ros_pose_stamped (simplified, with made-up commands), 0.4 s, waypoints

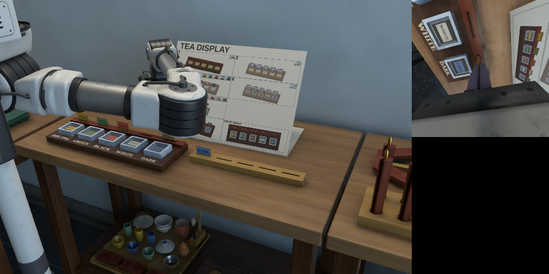R 626 -57 875, 0 0 -100, 99 14 0, 3. Base. Camera -128 -781 1377, 70 54 -46, 59 -80 -4
pose: {position: {x: 0.6265, y: -0.0574, z: 0.8751}, orientation: {x: -0.654, y: -0.756, z: 0.001, w: 0.000}}
gripper: {position: 0.0028}
base: {forward: 0.0000, left: 0.0000, turn_left: 0.000}

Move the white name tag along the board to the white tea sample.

pose: {position: {x: 0.6247, y: -0.0214, z: 0.9051}, orientation: {x: -0.654, y: -0.756, z: 0.001, w: 0.000}}
gripper: {position: 0.0000}
